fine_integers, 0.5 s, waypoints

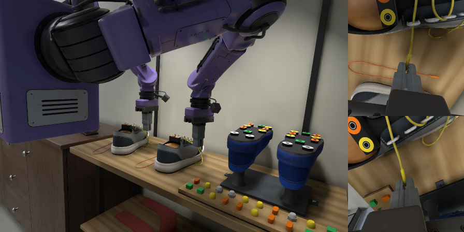R 484 -201 909, -1 -3 -100, 97 -25 -1, 4. L 502 70 909, 0 -3 -100, 100 9 0, 4. Base. Camera -131 -578 1124, 77 61 -17, 63 -78 5
48363,-20118,90898,24704,19129,-482,362,50154,6960,90947,21089,22971,-403,368,0,0,0

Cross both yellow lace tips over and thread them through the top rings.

38398,-22652,87395,30789,5580,-1328,0,41628,950,87265,29184,10649,-1329,0,-1,0,1
